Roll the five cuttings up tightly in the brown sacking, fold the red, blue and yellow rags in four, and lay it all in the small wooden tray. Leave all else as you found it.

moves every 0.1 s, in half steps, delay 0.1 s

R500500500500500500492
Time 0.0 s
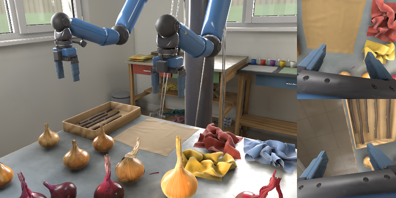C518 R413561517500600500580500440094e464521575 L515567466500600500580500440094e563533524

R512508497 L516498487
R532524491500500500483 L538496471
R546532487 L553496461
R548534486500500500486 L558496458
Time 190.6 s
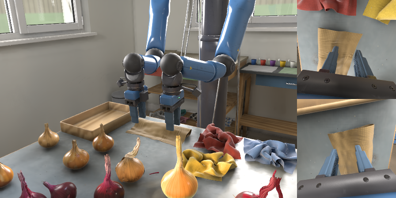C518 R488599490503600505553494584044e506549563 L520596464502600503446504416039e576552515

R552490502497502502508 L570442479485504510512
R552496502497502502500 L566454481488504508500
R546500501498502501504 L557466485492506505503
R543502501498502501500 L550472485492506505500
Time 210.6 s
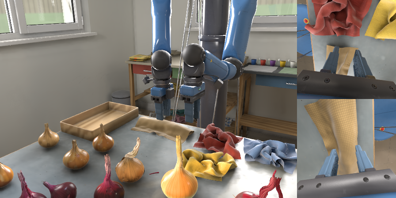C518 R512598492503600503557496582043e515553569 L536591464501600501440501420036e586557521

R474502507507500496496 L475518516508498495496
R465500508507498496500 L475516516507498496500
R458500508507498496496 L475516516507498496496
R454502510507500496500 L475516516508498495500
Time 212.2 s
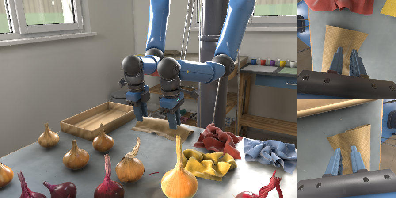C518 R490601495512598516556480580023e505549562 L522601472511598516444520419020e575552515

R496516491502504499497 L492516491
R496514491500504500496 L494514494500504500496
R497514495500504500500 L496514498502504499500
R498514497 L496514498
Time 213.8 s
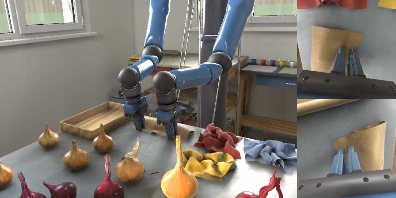C518 R488610492514597519559477577012e503545557 L519610470514597518441523422012e571549511

R502512503498500501511 L501510502502500499509
R501512502497500502500 L501510502499500503500
R501512502495500503514 L501510502494500506513
R499514503493500504500 L500510500493500504500
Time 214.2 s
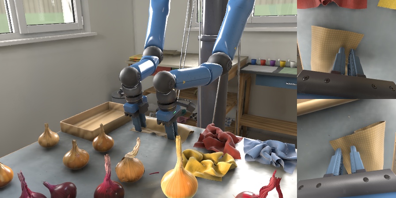C518 R489610492512598516559480578022e504546559 L519611470513598517441522422012e572550512

R499514503495500503506 L499512498495500503506
R499512503497500502500 L499512498498500504500
R498512501498500504506 L500512500498500504505
R500512500498500504500 L500510500497500502500
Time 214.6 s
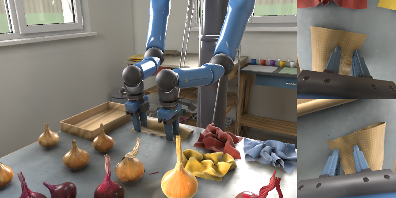C518 R489610492509599511560486579033e505549562 L519610470509599512441516421029e574552515

R501512502498500501503 L500510500498500501503
R500512500 L499510498
R497512499500498500503 L498510497500500500503
R497512499
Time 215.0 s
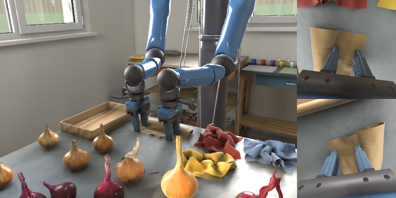C518 R489610492507599508560489579041e506550564 L519611470508599510440512421036e575553516

R497512499502500499504 L501510497500500500503
L500510496
R499512498502500499503 L498510497500500500503
R499512498 L498510497
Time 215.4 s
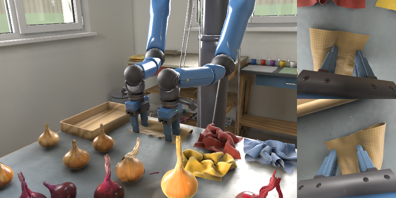C518 R488610492506600507560491579047e506550564 L519611469507599508440511420042e576553516

R497512499502500499503 L499510498502502499503
R496512498 L498510497
R497512499502500499500 L498510497500500500500
hold
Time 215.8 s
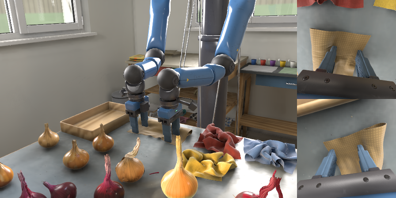C518 R488610491505600507560492579052e506550564 L519611469506600508440510421047e575553516

R500512500
hold
hold
R500512500502500499503 L499510498502500499503
R497512499502500499506 L498510497502500499506
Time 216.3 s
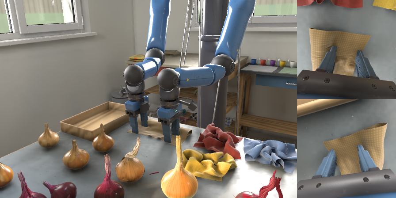C518 R488610491505600506560492579052e506550564 L518611469506600507440509420047e576553516

R497510499
R499510498502498499508 L500510496502500499505
R498512497 L500510496
R499512498502500499500 L499508498502500499500
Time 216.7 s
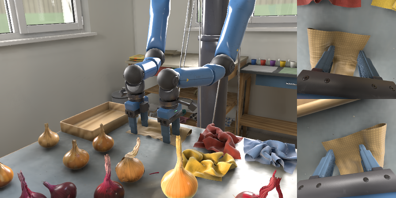C518 R487611491504600505560493580059e506550564 L518611468505600506440508420056e575553516

L499508498
hold
hold
hold
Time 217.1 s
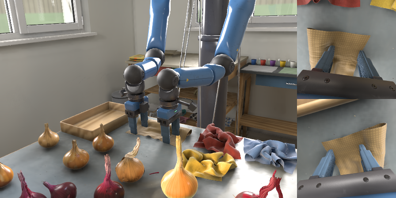C518 R487611490504600505560494579059e506550564 L518611468505600506440508420056e575552516

hold
R498510501
R498508501 L499506498
R499504498 L498502497
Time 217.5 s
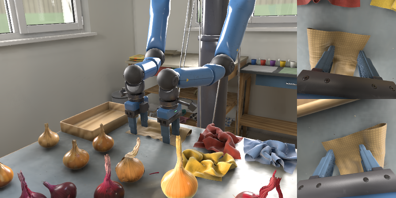C518 R487611490504600505560494580059e506550564 L518611468505600506440508420056e575552516

R499498498 L498496497
R499490498 L499488498500500500500
R498474497500500500500 L499476498498500501500
R499462498498500501500 L501466497497500502500
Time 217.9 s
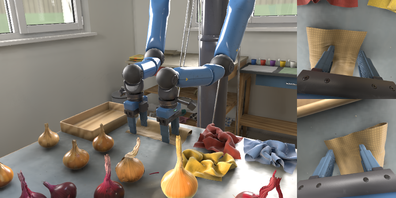C518 R486609490505600506560492579060e506549563 L517609467505600506440508420056e575552515

R502458499497500502500 L501458497498500504500
R504460500497500502500 L508456497498500504504
R517468501497500502500 L530454495502500511500
R534478504497500502503 L557454492506500517509
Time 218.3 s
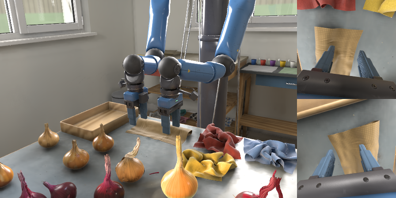C518 R487600489503600503560495580060e506550564 L518599466502600505440505420056e576553516

R550486508 L579460490509500521500
R559490507498500504500 L590470488510500522510
R555496508 L582484487510500522500
R548500507498500501500 L566496488510500520500
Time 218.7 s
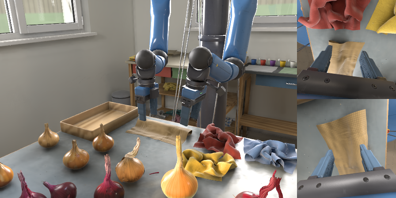C518 R498597491501600501561499580063e510552567 L536591464485598511440500420066e588557519

R543502503 L556502488510500520500
R543504503 L552502488510500520504
R543506501 L547500489510498520500
R539506501498500501500 L541500490509498518500
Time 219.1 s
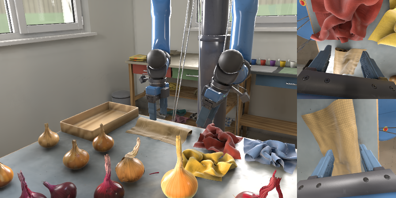C518 R508598492500600501561499580063e514553570 L548591461470593518440496420070e595558522

R524504501 L525500494505500511500
hold
hold
hold
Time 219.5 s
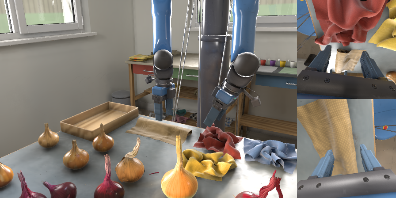C518 R512598492500600500560500580063e516554570 L553591460463590521441494420070e598558522

hold
hold
R500508500
R497520499
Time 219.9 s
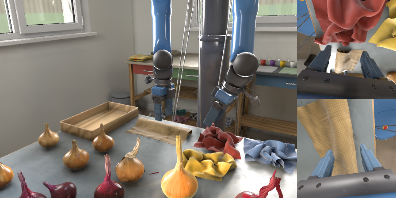C518 R512598492500600500560500580063e516554570 L553591460463590521441494420070e598558522

R496524498
R497520499
R499516498
R500518500
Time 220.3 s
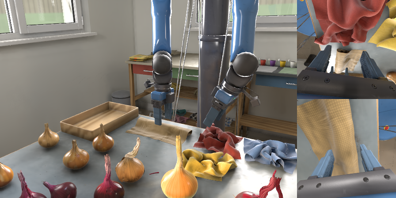C518 R512603491500600500560500580063e516554571 L553591460463591521441494420070e598558522

R500516500
R500512500
R500512500
R500512500
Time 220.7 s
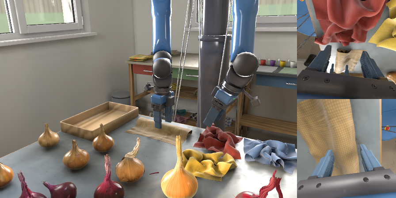C518 R512607491500600500560500580063e516554571 L553591460463591521441494420070e598558522

R501512502
R501510502
R500508500
R500508500
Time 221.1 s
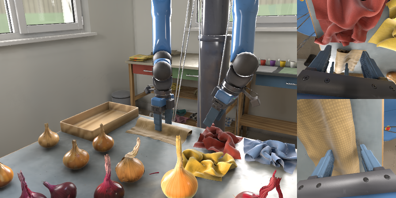C518 R512609492500600500560500580063e516554571 L553591460463591521441494420070e598558522

R500506500
R500504500
R500502500
hold
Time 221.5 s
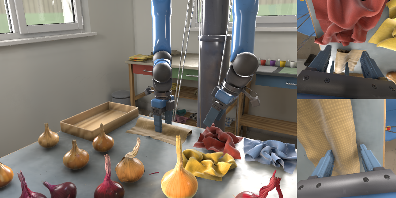C518 R512611491500600500560500580063e516554571 L553591460463591521441494420070e598558522

hold
R500500500500500500497
hold
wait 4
R500500500500500500497
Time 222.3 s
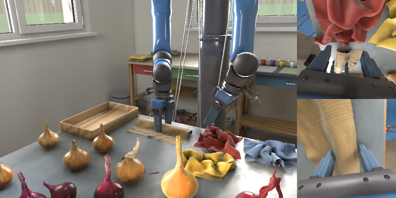C518 R512611491500600500560500580060e516554571 L553591460463591521441494420070e598558522

hold
hold
hold
R500500500500500500497
hold
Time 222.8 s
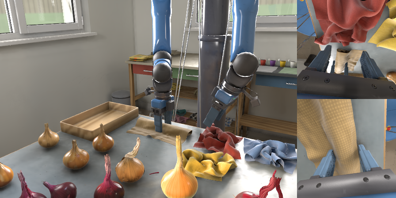C518 R512611491500600500560500580057e516554571 L553591460463591521441494420070e598558522

R500498500500500500497
hold
R501500502500500500497
hold
